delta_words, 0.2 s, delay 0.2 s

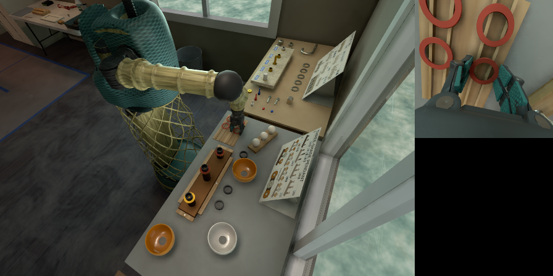R 96 1115 898, 0 100 0, 88 0 -48, 54. Base. Camera 1144, -8 80 60, 100 10 0

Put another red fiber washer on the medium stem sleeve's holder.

R left 30 up 66 near 52 ccw 1 close 10 B500500500
